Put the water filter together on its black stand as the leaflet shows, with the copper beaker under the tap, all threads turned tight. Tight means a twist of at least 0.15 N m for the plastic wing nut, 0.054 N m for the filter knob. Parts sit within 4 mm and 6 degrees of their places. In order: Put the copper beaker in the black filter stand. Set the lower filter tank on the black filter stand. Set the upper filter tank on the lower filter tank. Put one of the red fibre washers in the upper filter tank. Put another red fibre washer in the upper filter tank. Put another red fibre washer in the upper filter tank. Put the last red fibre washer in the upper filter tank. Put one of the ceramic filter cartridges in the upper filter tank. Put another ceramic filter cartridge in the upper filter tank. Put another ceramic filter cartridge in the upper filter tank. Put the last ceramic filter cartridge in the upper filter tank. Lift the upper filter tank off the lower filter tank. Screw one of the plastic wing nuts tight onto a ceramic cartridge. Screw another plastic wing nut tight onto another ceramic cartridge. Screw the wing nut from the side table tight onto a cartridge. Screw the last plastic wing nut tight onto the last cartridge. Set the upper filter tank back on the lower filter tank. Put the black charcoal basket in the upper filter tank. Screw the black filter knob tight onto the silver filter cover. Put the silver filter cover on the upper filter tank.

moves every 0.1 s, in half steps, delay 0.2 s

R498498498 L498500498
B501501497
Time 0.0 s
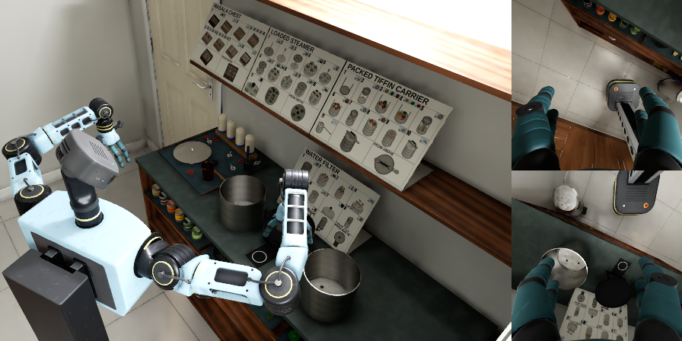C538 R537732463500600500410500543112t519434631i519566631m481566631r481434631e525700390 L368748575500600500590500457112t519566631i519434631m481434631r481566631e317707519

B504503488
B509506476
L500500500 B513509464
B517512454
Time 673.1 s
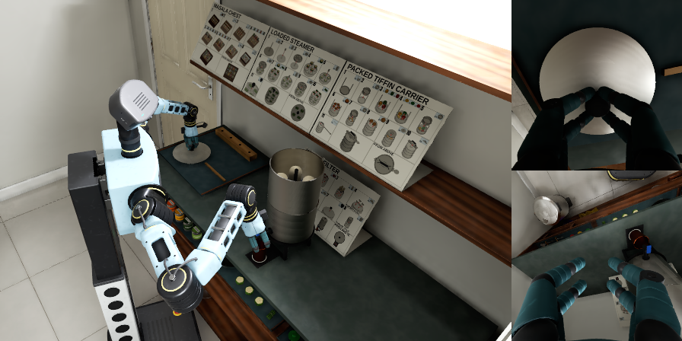C538 R515746469528596510466500594030t519477631i519523631m481523631r481477631e466711398 L429814694500600500533500406003t520509628i519490630m481488629r481514630e390725638

L500506496500594498500
hold
L500506496500518500500
hold
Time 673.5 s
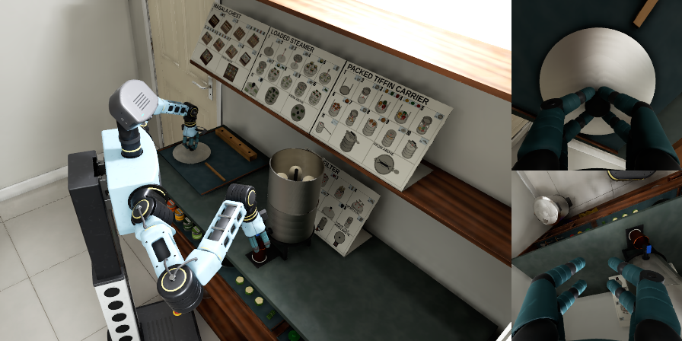C538 R515746469528596510466500594030t519477631i519523631m481523631r481477631e466711398 L429814694500600500461500408003t520509628i519490630m481488629r481514630e390725638

hold
hold
L498500500500500500500
hold
hold
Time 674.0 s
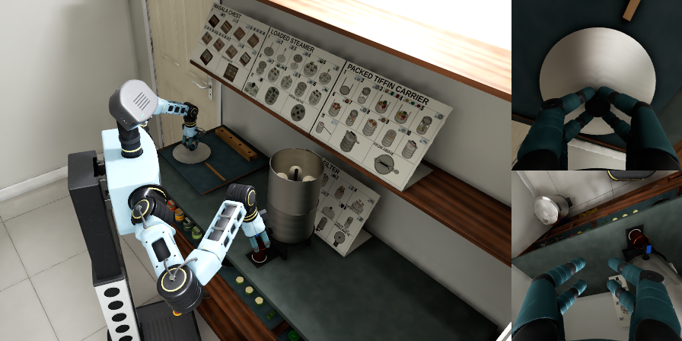C538 R515746469528596510466500594030t519477631i519523631m481523631r481477631e466711398 L429814694500600500454500411003t520509628i519490630m481488629r481514630e390725638

hold
L498498500
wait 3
Li500520490m500519491r500478490
Lt499497499i500512494m500512495r500485494
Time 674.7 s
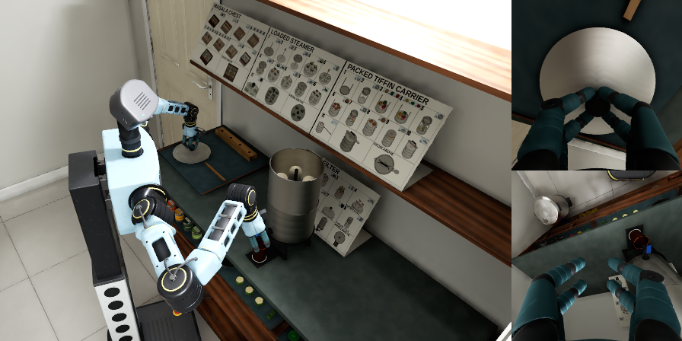C538 R515746470528596510466500594030t519477631i519523631m481523631r481477631e465711398 L429814695499600500454500411003t520509628i519490630m481488629r481514630e390725638

Lt499506502i500499499m500499500r500498499
L498500498t499511503i500490501m500492502r500506501
Lt499512502i500489501m500491501r500506500
Lt499511502i500489501m500490501r500506500
Lt499505500m500494500
Lt499500500i500498500m500498500r500501500
Li500501500m500501500
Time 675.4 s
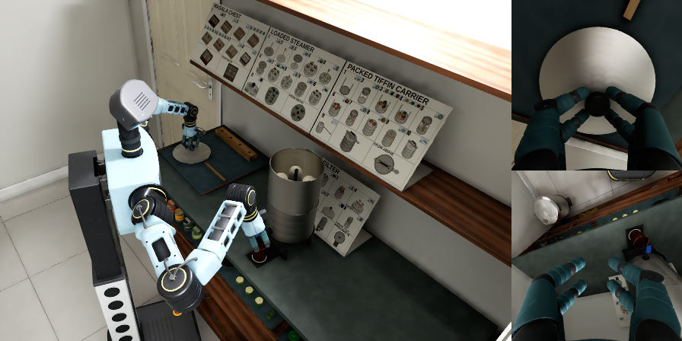C538 R515746470528596510466500594030t519477631i519523631m481523631r481477631e465711398 L429815694500600500454500411025t519521631i519480631m481480631r481520631e389725638

L500502496t500498500
L500504496
L500504496498500498500
hold
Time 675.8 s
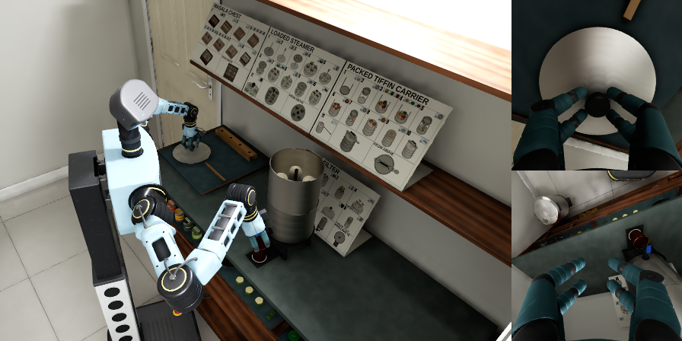C538 R515746470528596510466500594030t519477631i519523631m481523631r481477631e465711398 L429815694500600500454500411026t518521631i519479631m481479631r481521631e389725638

L498498498
L496498498500490500500
L496498498500450500500
L498498498500406500500
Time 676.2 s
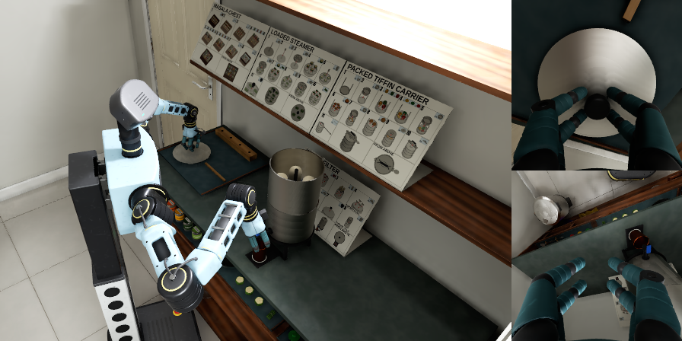C538 R515746470528596510466500594030t519477631i519523631m481523631r481477631e465711398 L429815694500600499454500411025t519521631i519479631m481479631r481521631e390726638

L498498498500374500500
L498498498500362502500
L498498498500358502500
L500498498500358500500
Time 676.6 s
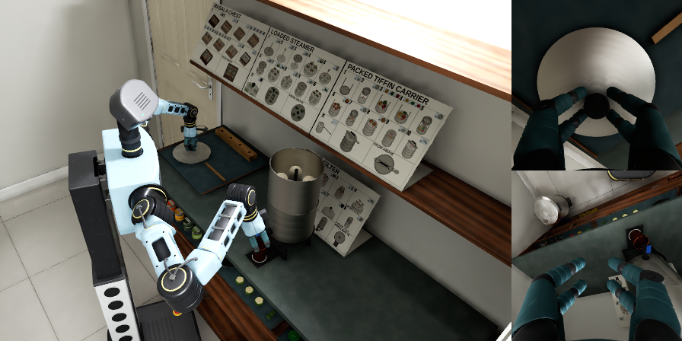C538 R515746470528596510466500594030t519477631i519523631m481523631r481477631e465711398 L429815694500600499505499400025t519521631i519479631m481479631r481521631e390725638

L500498498502358500500
L498498498502358500500
L498498498500358500500
L498498498500358500500
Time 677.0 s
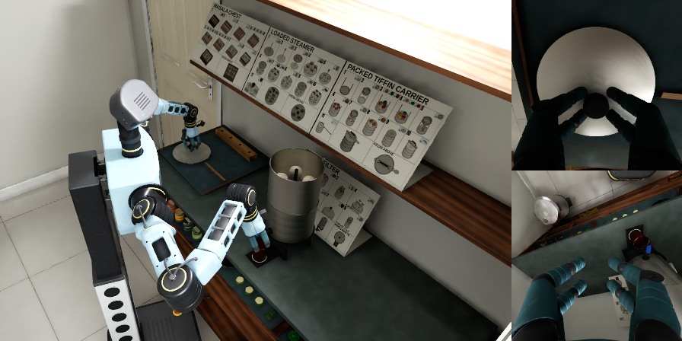C538 R515746470528596510466500594030t519477631i519523631m481523631r481477631e465711398 L429815694500600500577500436025t519521631i519479631m481479631r481521631e390726638

L498498498500358500500
L498498498500358500500
L498498498500358500500
L500498498500358500500
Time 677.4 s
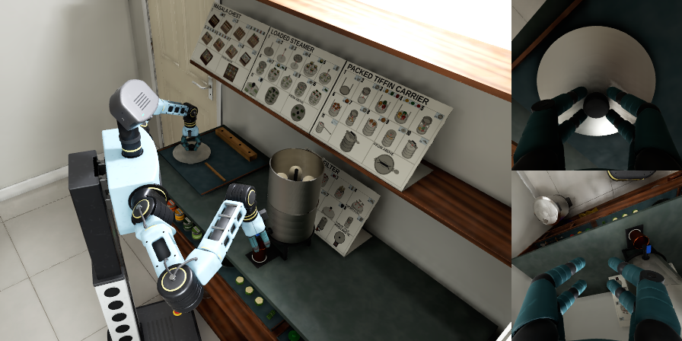C538 R515746470528596510466500594030t519477631i519523631m481523631r481477631e465711398 L429815694500600500599500514025t519521631i519479631m481479631r481521631e389725638

L500498498500358500500
L500498498500358500500e506496502
L498498498500358500500
L498498498500358500500
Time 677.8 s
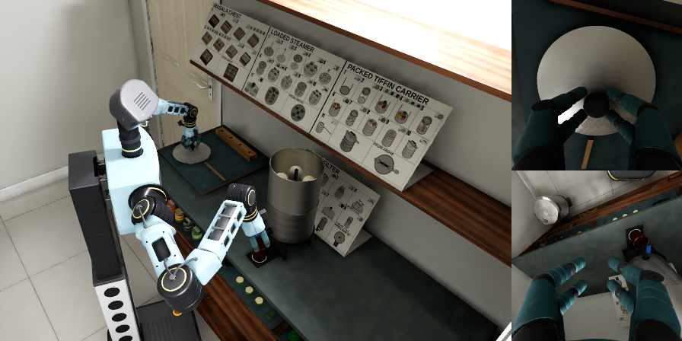C538 R515746470528596510466500594030t519477631i519523631m481523631r481477631e465711398 L429815694500600500557500582025t519521631i519479631m481479631r481521631e389725638

L498498498498358500500
L498498498498358500500
L500498498500358500500
L500498498500358502500
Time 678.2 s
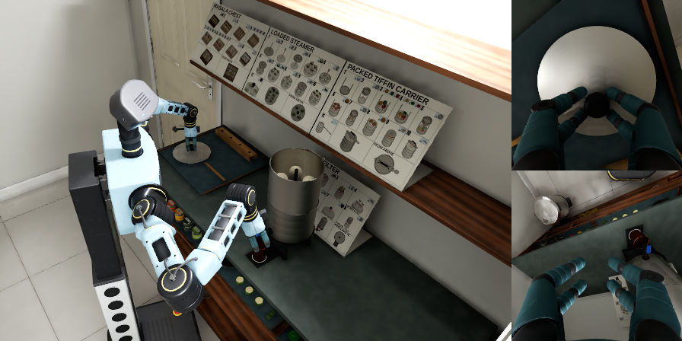C538 R515746470528596510466500594030t519477631i519523631m481523631r481477631e465711398 L429815694500600500477500597025t519521631i519479631m481479631r481521631e390725638

L498498498500358500500
L498498498500358500500
L498498498500358500500
L498500498500358500500
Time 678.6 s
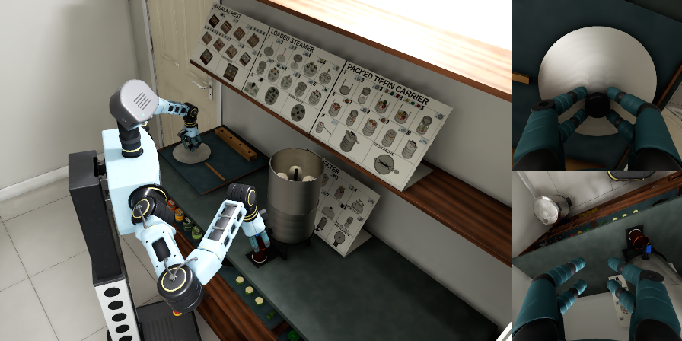C538 R515746470528596510466500594030t519477631i519523631m481523631r481477631e465711398 L429815694500600500413500549025t519521631i519479631m481479631r481521631e390725638

L498500498500358500500
L498498498500368500500
L498498498500408500500
hold
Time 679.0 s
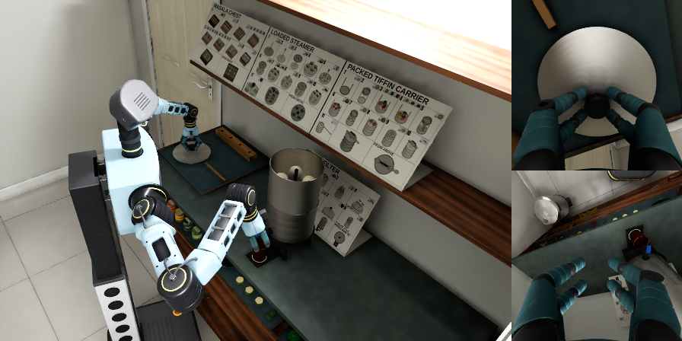C538 R515746470528596510466500594030t519477631i519523631m481523631r481477631e465711398 L429815694500600500405500469025t519521631i519479631m481479631r481521631e390725638

hold
hold
hold
Lt500495500i500505500m500504500r500496500
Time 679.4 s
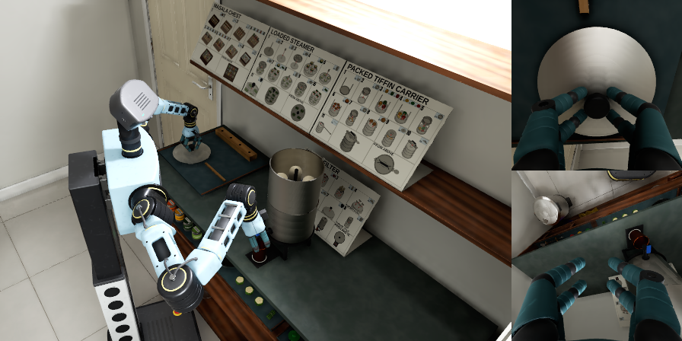C538 R515746470528596510466500594030t519477631i519523631m481523631r481477631e465711398 L429815694500600500419500442025t519521631i519479631m481479631r481521631e390725638

hold
Lt500495500i500505500m500504500r500496500
Lt500495500i500505500m500504500r500496500
Lt500499500i500505500m500505500r500496500
Lt500499500i500501500m500501500r500499500
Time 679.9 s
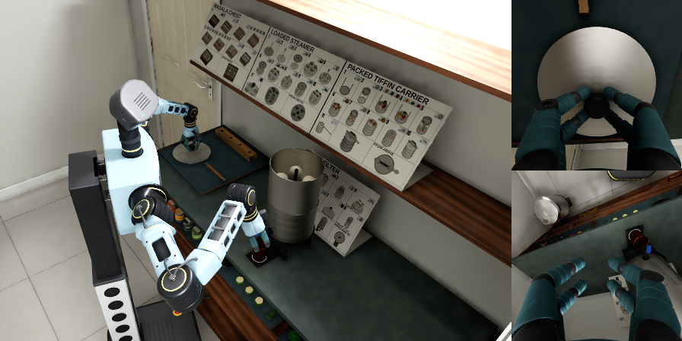C538 R515746470528596510466500594030t519477631i519523631m481523631r481477631e465711398 L429815694500600500418500442016t519516631i519484631m481483631r481517631e390725638

Lt500493497i500510496m500510496r500490496
Lt500487494i500518491m500518492r500482492
Lt500488495i500517492m500517493r500483493
Lt500490496
Lr500485494
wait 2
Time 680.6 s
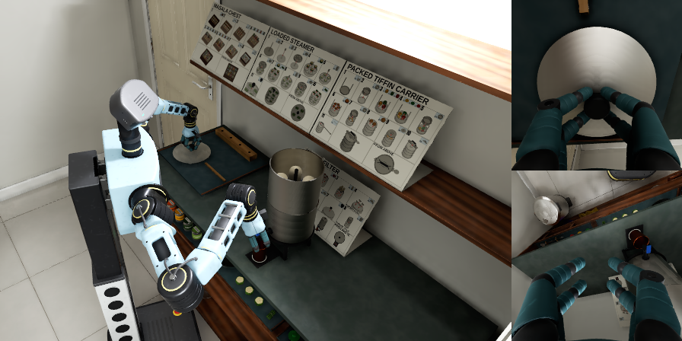C538 R515746470528596510466500594030t519477631i519523631m481523631r481477631e465711398 L429816694500600500418500442009t519512630i519487630m481485630r481515630e390725638

hold
L500498498500510500500
L500500498500550500500
L500500498500594500500e508496500
L498498498500626498500
L498498498500638498500t499490496i500517492m500517492r500483492
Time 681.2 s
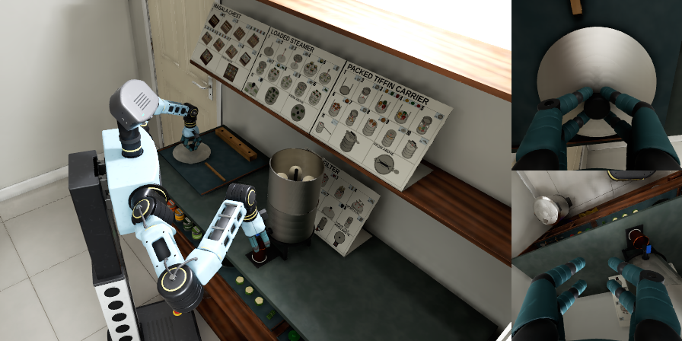C538 R515746470528596510466500594030t519477631i519523631m481523631r481477631e465711398 L429816694500600500411500455009t519512630i519487630m481485630r481515630e390725638

L498498498500640500500t499489495i500519491m500519491r500480491
L498498498500642500500t499487495i500521490m500522490r500478490
L500498498500642500500
L500498498500642500500
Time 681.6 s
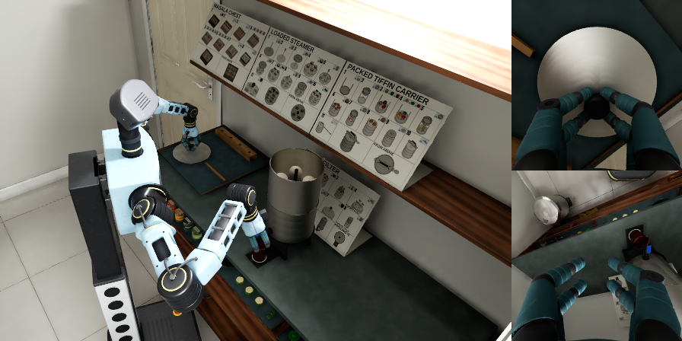C538 R515746470528596510466500594030t519477631i519523631m481523631r481477631e465711398 L429816694500600500405500532008t519512630i519487630m481486630r481515630e390725638

L500498498500642500500
L498498498500642500500
L498498498500642500500
L498498496500642498500
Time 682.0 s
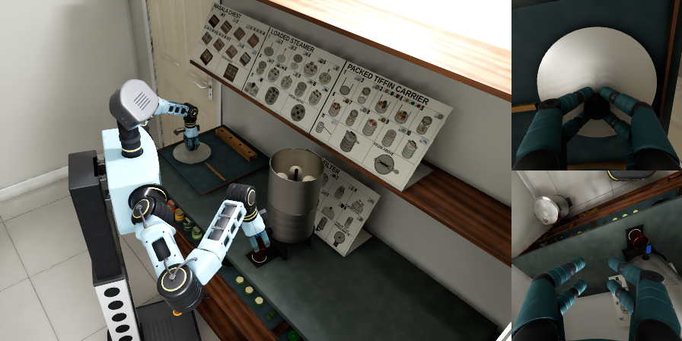C538 R515746470528596510466500594030t519477631i519523631m481523631r481477631e465711398 L429816694500600500459500591007t519511630i519488630m481486630r481515630e390725638

L498498496500642498500
L498498496500642498500
L498498498500642500500
L498498498502642500500
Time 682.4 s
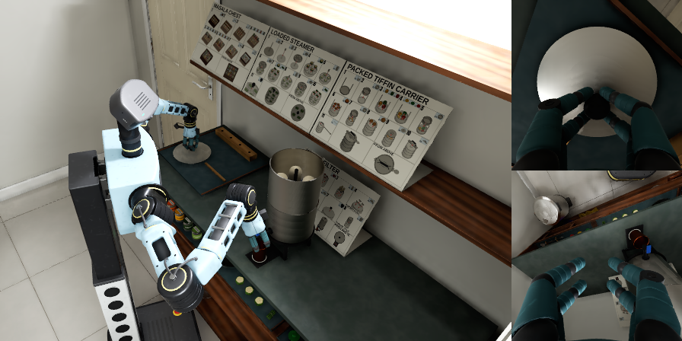C538 R515746470528596510466500594030t519477631i519523631m481523631r481477631e465711398 L429816694500600499540500592007t519511630i519488630m481486630r481515630e390725638

L500498498502640500500
L498498498500640500500
L498498498500642500500
L498498498500642500500
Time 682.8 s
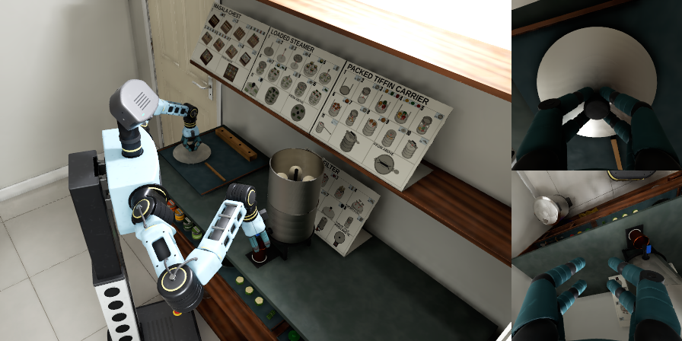C538 R515746470528596510466500594030t519477631i519523631m481523631r481477631e465711398 L429816694500600500594500533007t519511630i519488630m481486630r481515630e390726638

L498498498500642498500e504496502
L498498498500642498500
L498498498500642498500
L498498498500642500500
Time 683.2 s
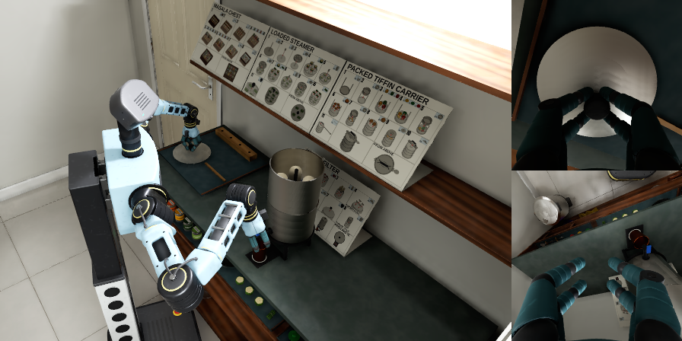C538 R515746470528596510466500594030t519477631i519523631m481523631r481477631e465711398 L429816694500600500588500453007t519511630i519488630m481486630r481515630e390726638

L498498498500642500500
L498498498500642500500
L498498498500642498500
L498498498500630498500
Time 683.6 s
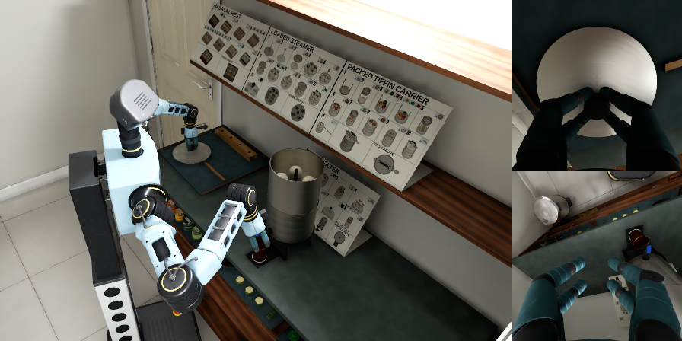C538 R515746470528596510466500594030t519477631i519523631m481523631r481477631e465711398 L429816694500600499524500403007t519511630i519488630m481486630r481515630e390726638

L498498500500590500500
L498498500500548500500
hold
Lt499491496i500517492m500518492r500482492
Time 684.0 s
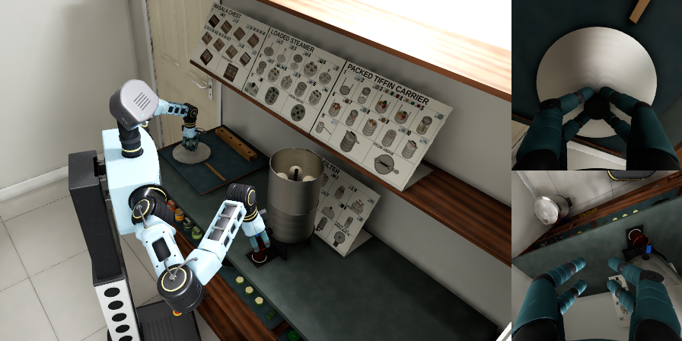C538 R515746470528596510466500594030t519477631i519523631m481523631r481477631e465711398 L429816694500600499458499409007t519511630i519488630m481486630r481515630e390726638

L500498498t499493497i500514494m500514494r500485494
hold
hold
Li500514494
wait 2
Li500513494r500485494
Lt499497498i500508496m500509496r500491496
Lt499504500i500498499m500500499r500499499
Lt499508501i500492501m500494501r500505501
L500498496t499509502i500491502m500494501r500505501
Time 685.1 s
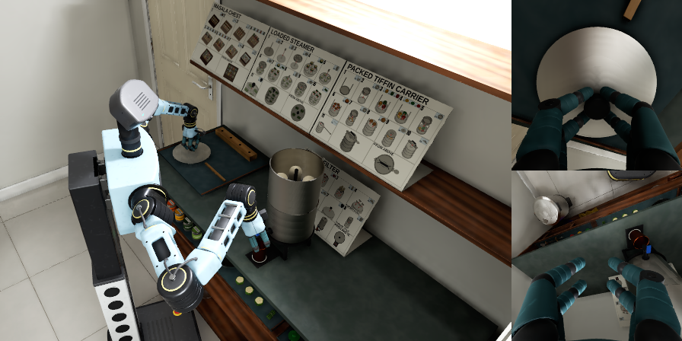C538 R515746470528596510466500594030t519477631i519523631m481523631r481477631e465711398 L429816694500600499455499411008t519512630i519487630m481485630r481515630e390726638

Lt500508502i500492502m500494501r500505501
Lt500503501i500496501r500504501
Li500499500m500499500r500501500
hold
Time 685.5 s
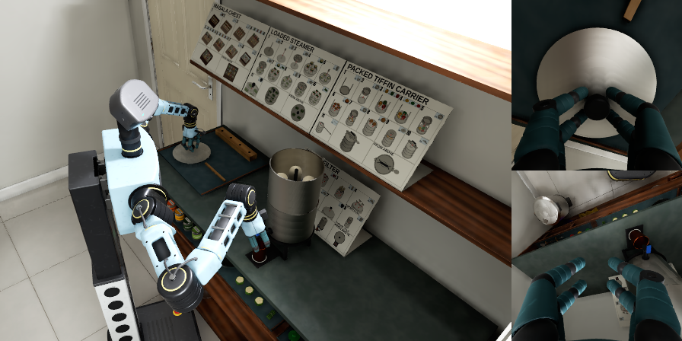C538 R515746470528596510466500594030t519477631i519523631m481523631r481477631e465711398 L429816694500600499455499411025t518521631i519480631m481480631r481520631e390726638

L498496500
L498494500
L498492498
L498490498
Lt500499499
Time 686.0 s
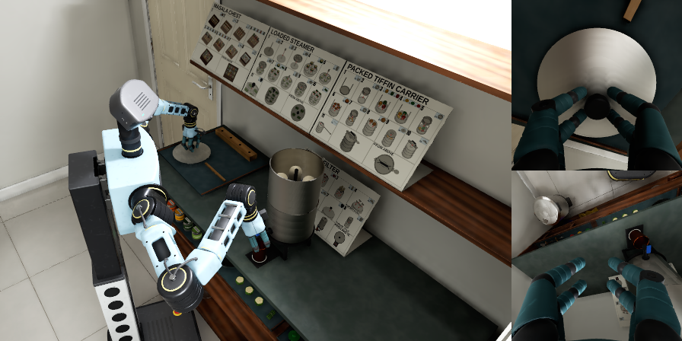C538 R515746470528596510466500594030t519477631i519523631m481523631r481477631e465711398 L429815694500600499455499411027t519522632i519479631m481479631r481521631e390726638

L498496498500488500500
L498498498500448500500
L498498498500406500500
L498498498502374500500
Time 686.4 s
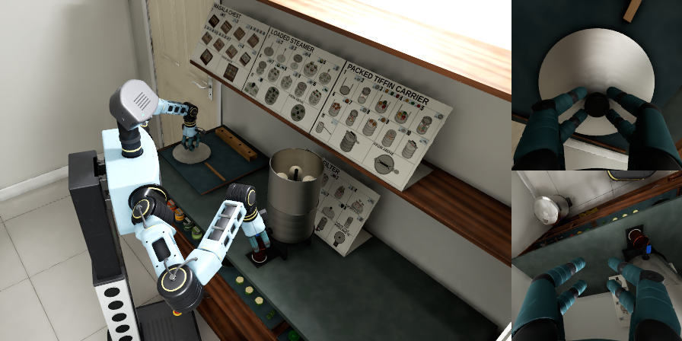C538 R515746470528596510466500594030t519477631i519523631m481523631r481477631e465711398 L429815694500600499458499409026t519521631i519479631m481479631r481521631e389725638

L498498498502362500500
L498498498500358500500
L500498498500358500500
L500498498500358500500
